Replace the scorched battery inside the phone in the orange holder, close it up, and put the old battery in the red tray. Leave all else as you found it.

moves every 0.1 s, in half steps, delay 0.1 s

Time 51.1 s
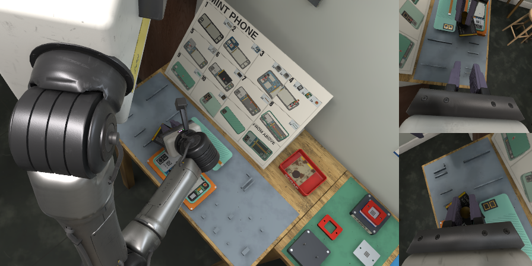C567 R508749350465569564589503546018e477700256 L480739376552564443426500433022e432665467

R549500411500530500500 L565512465
R545504418500530500500 L579514457
R539508430500526500500 L587514454
R528512449500518500500 L590514453
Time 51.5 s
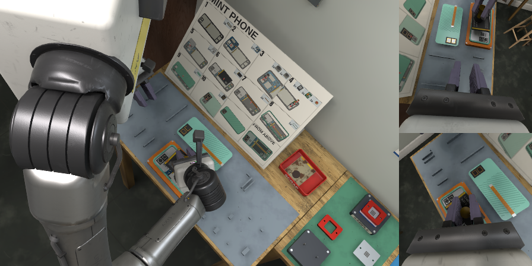C567 R518750332479569570597503525018e472694244 L497742368552564443426500432022e447681465

R517516468500510500500 L590514452
R509512484 L590514452
L587514454
L578512458
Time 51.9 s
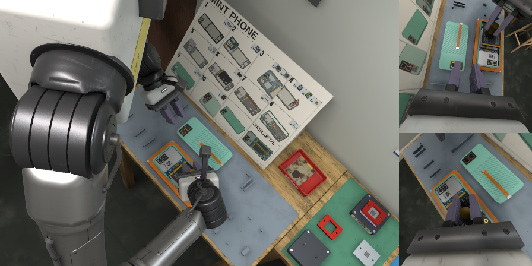C567 R521752327483569571598503521018e472693242 L517745357552564443426500433022e465694457

L565510465
L546506475
L528504486
L512502495
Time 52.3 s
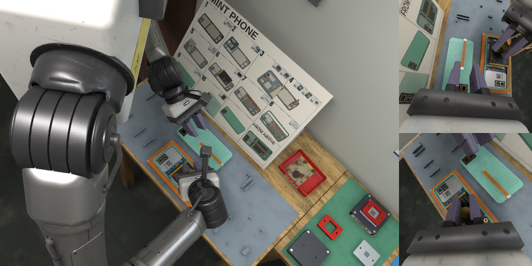C567 R521752327483569571598503521018e472693242 L527747351552564443426500433022e475699452

L503500499
hold
hold
R500506500
R499514502
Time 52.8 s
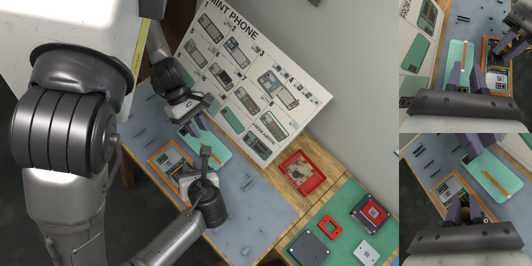C567 R521752328483569571598503521018e472693243 L528747351552564443426500433022e476699452

R499514502
R498512499
R498510499498500499500
R496510500
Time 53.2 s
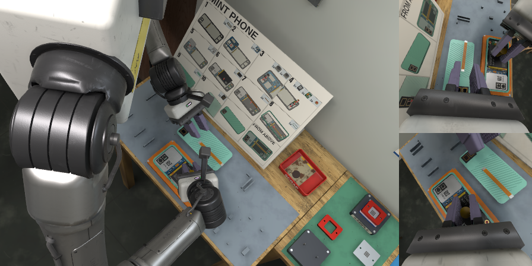C567 R520755328483569571598503521018e472694244 L528747351552564443426500433022e476699452

R496512500
R494516499
hold
hold
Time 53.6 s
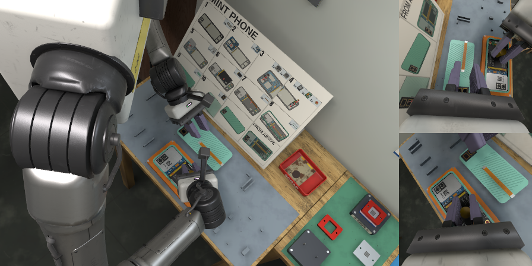C567 R520755328483569570598503521018e472694244 L528747351552564443426500433022e476699452

R493514501498500499500
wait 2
R489516499499500502500
R485516499
R480516498500498491500
R479514497503498481500
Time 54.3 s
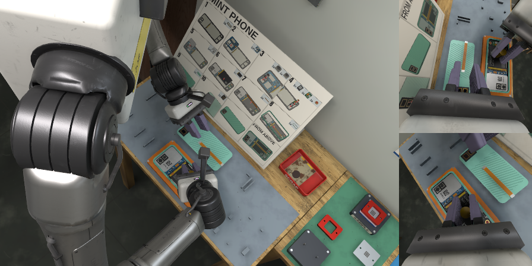C567 R520755328484569571598502521018e471694243 L528747351552564443426500433022e476699452

R477512496505498475500
R479512497504500472500
R482512499503500474500
R485512499504500477500
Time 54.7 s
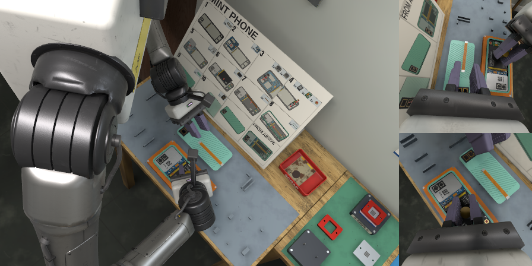C567 R519755327498568573596481520018e464692241 L528747351552564443426500433022e476699452

R489512499502498488500
R491512500499498497500
R496504500500500500500
R500494500
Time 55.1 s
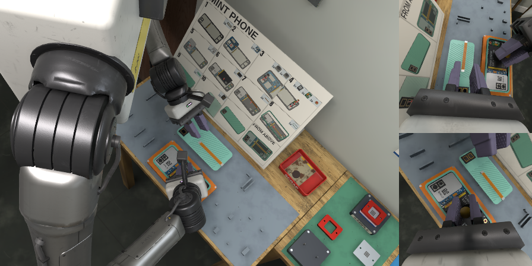C567 R518754327504566575594472520018e463691240 L528747351552564443426500433022e476699452

R502482501
R505474498
R513480489500496500500
R520488479498490504500
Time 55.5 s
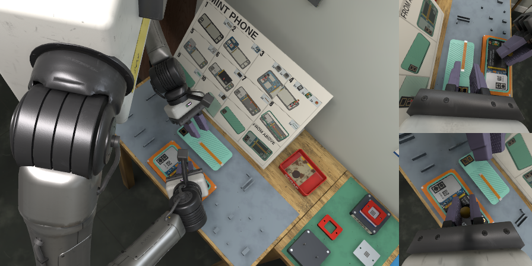C567 R519751327503566575594472521018e464690238 L528747351552564443426500433022e476699452

R522496476495482509500
R516498479492474514500
R515498481493470517500
R518498476493468517500 L500504500
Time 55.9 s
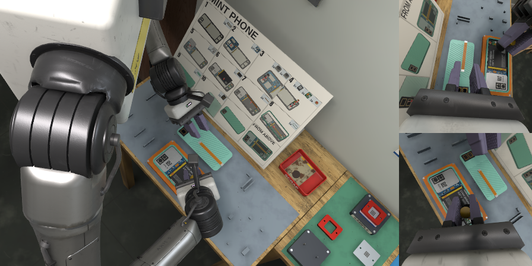C567 R523749322487569571591480536018e474689237 L528747351552564443426500433022e476699452

R520500472490468518500 L506518494502500501500
R524498470490468518500 L514532487503500504500
R523498471491470516500 L516540484503498504500
R523498474493474512500 L515540485504498502500
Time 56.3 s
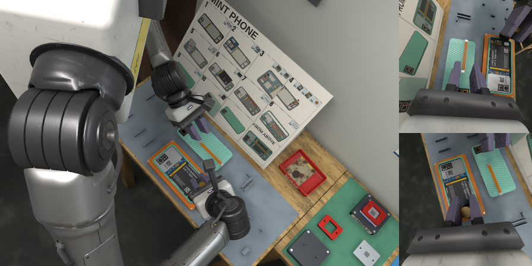C567 R528749316462570561582494558018e488688239 L530752349551566444426500432022e477701448

R513500480495482509500 L507536492
R508498489497490505500 L502526496
R505500496498496504500 L500514500
R501500498499498502500
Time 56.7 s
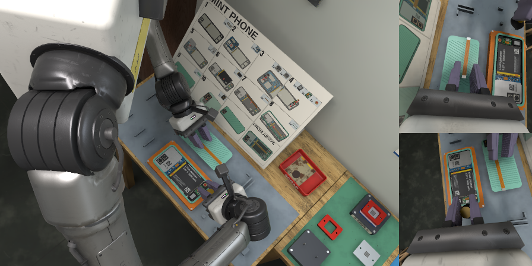C567 R531749312451569553574501567018e494688240 L531759348551567446427500432022e478702445

hold
hold
L499502502500500500496
hold
hold
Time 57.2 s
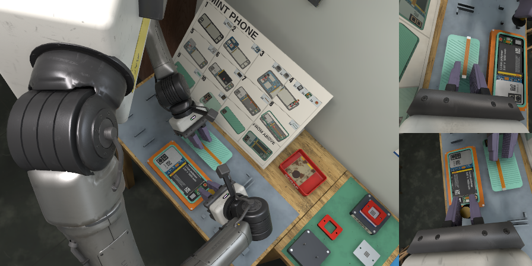C567 R531749312450569553574501567018e494688240 L531759348551567445427500432022e478702445

hold
L498500499500500500496
hold
L501500498500500500496
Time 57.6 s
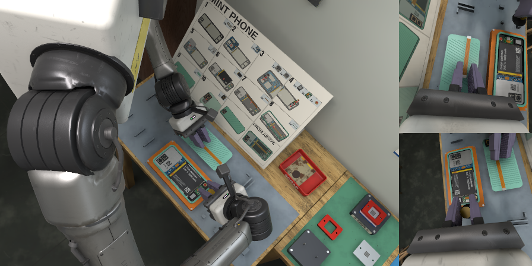C567 R531749312450569553574501567018e494688240 L531759348551567446427500432014e478702445

hold
L500500500500500500497
hold
hold
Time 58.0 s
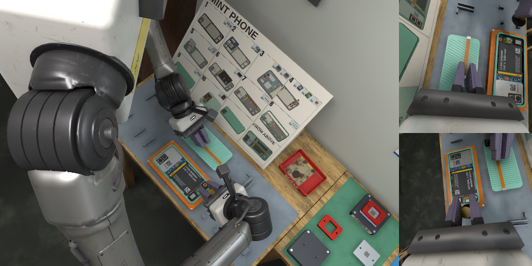C567 R531749312450569553574501567018e494688240 L531759348551567446427500432009e478702445

hold
L501498498
L495486493
L486474483
L467472464
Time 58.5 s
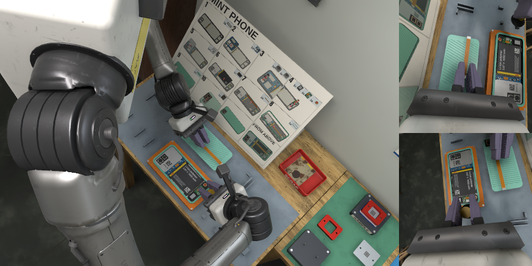C567 R531749312450569553574501567018e494688240 L530757347551567446427500432009e477702444

L450476445
L442488436499502502500
L442500439
L459508455500502500500
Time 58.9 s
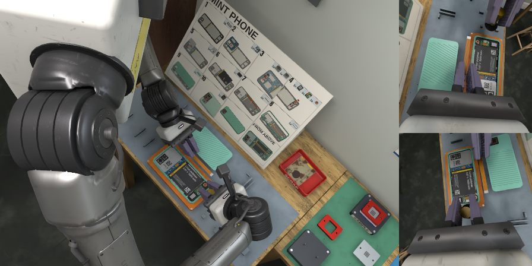C567 R530749312450569553574501567018e494688240 L520753335550567445426500432009e469704434

L472512471
L488510489
hold
L500500500
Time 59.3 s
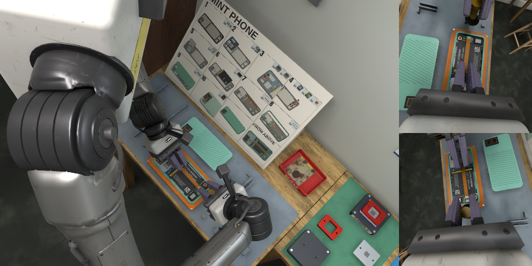C567 R531749312450569553574501567018e494688240 L515755330550567445426500433009e466704430

hold
R496502503
R489504512 L500508500502500501500
R480504523e485512510 L502514501
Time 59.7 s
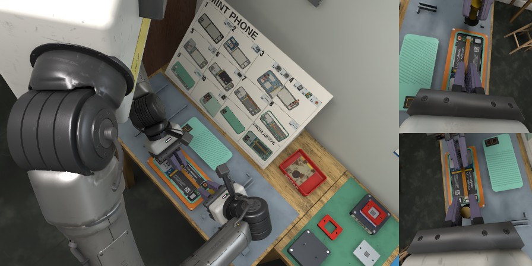C567 R530749313450569553574501567018e493688240 L515755330550567445426500433009e466704430

R466506536 L502510501
R458510548 L499504502
R459516546
R468518537
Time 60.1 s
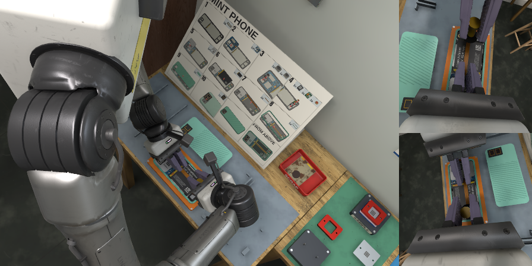C567 R522751322450569553574501567018e489692244 L515757330550567445426500433009e466705430

R479518522
R491518509
R497514501
R498510499
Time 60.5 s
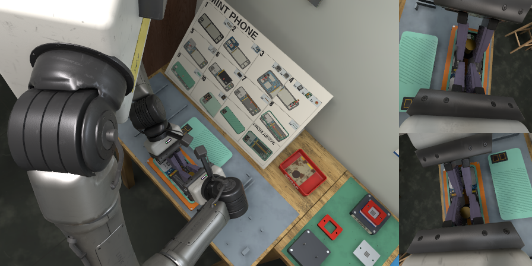C567 R519755325450569553574501567018e488694246 L515757330550567445426500433009e466705430

R496512500
R494516499497500501500 L501500498
hold
L500498500
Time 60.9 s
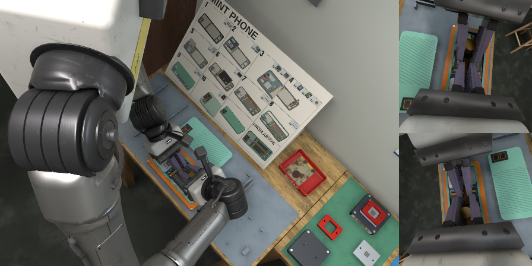C567 R519755325450569553574501567018e488694246 L515757330549568445426500433009e466705430

hold
hold
L500498500500500500516
hold
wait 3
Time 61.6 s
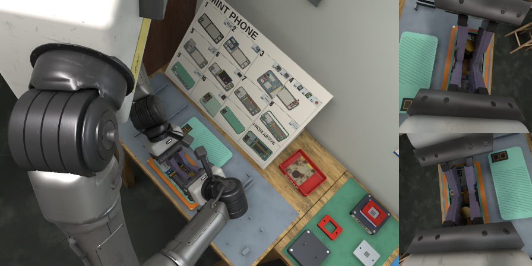C567 R519755325450569553574501567018e488694246 L515757329549567445426500433025e467705430

hold
R494510499 L493494508
R497500501500500500500 L484480516
R500492500 L474470531
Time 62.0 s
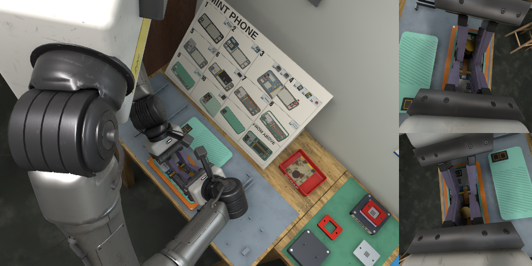C567 R519755325451569553574501567018e488694246 L514756331549568445426500433025e465704432

R500486500 L467466548496500498500
R505484507 L462466561496500495500
R509484521 L460468569496500495500
R517486539 L460470565497500496500
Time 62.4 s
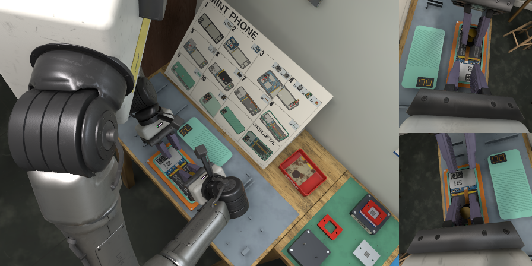C567 R519752326451569553574501567018e489694246 L507749341550566444426500433025e458697445

R526490557 L466474557497500496500
R529496571500498500500 L476482544
R533500577 L483488532498500499500
R534500576500498500500 L490492518
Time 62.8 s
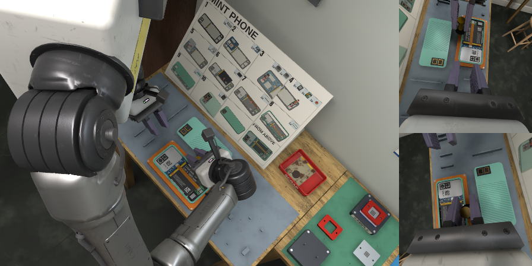C567 R525751339450569553573502568018e497697258 L500744353551564443426500433025e452690455

R530500566
R521504553
R515506535
R509506521
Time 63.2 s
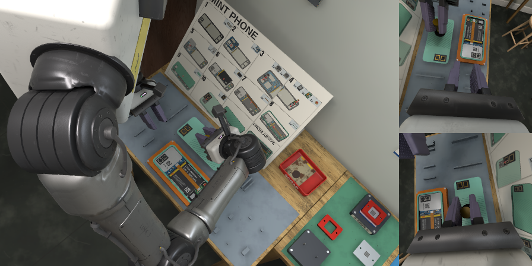C567 R530751353449569552573502568018e503699268 L499743354552563442426500433025e452689456

hold
hold
hold
hold
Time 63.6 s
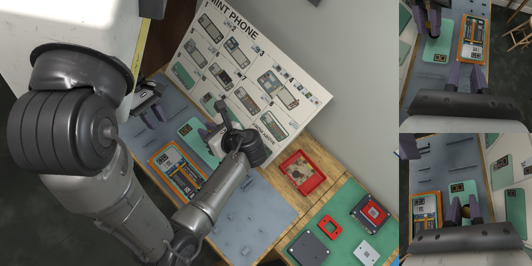C567 R531752355450569552573502568018e504699270 L499743354552563442426500433025e452689455

R500514500 L500500500498500499540
R500526500e493506512
R500526500e493508512
R500520500
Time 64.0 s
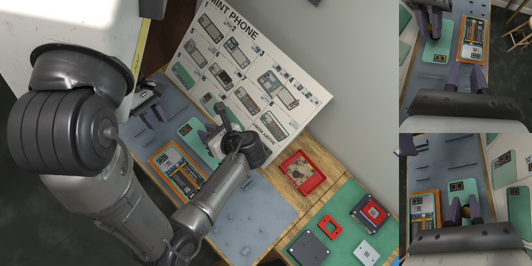C567 R531755355449569552573502568018e503700271 L499743354552563442426500433025e451689455

R498516499
R495514497 L500500500
hold
hold
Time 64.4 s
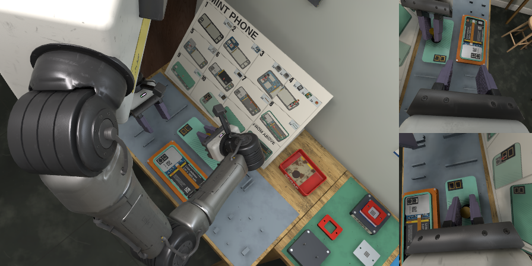C567 R531757355450568553573501568018e503700272 L499743354552563442426500433059e451689456

R496504498
R499494497
R492478489
R482466474
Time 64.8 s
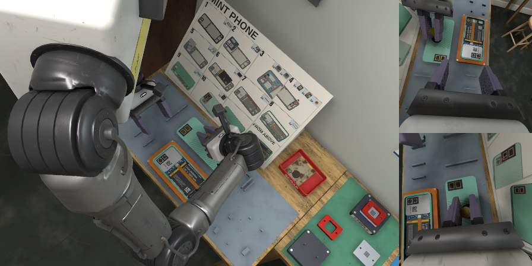C567 R530755354450569552573502568018e502700270 L499743354552563442426500433065e451689456

R466472449
R450482429
R445492422502502501500
R449498426
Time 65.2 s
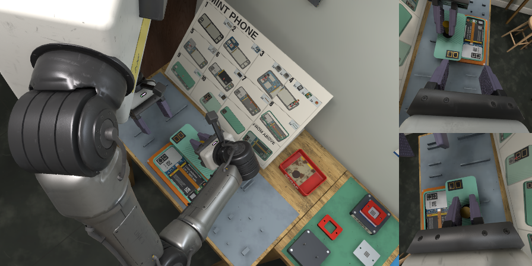C567 R522751342450569552573501568018e494697255 L499743354552563442426500433065e451689456

R460504444
R474506465
R488504484500500500500
hold
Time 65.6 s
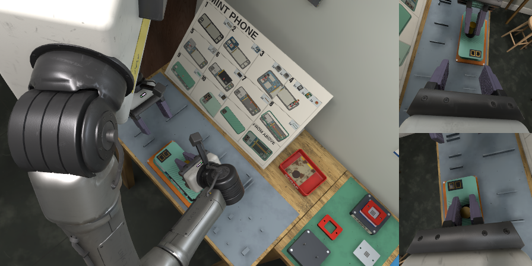C567 R515751331450568553574501568018e488694247 L499743354552563442426500433065e451689456

hold
hold
R500506500500502500500
R500512500
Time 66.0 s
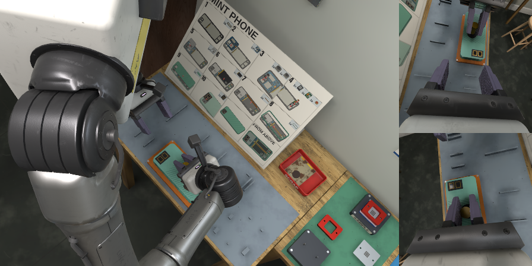C567 R515752331451569554574501567018e488695247 L499743354552563442426500433065e451689456

R499514502e492506510
R499512502
R497510501
R496508498498500499500
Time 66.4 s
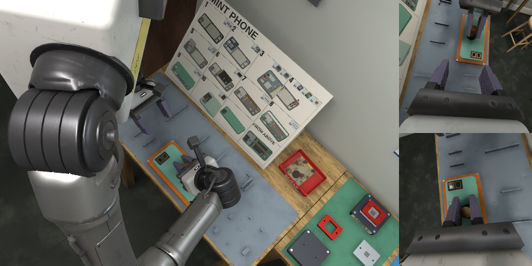C567 R515754331451568554574501567018e487695248 L499743354552563442426500433065e451689456

R494514499
R492518498
hold
hold
hold
